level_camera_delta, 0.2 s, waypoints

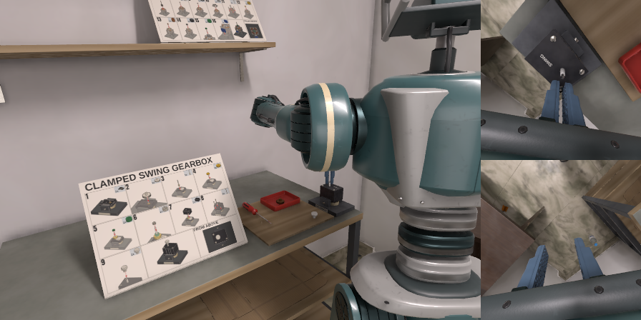R 617 351 912, 0 100 -1, -100 0 3, 40. L 319 433 1041, 0 100 1, -92 0 39, 6. Base. Camera 530, -2 30 95, 100 6 0

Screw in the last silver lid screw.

R500500500500500500500 L500500499500555501501 B500500500
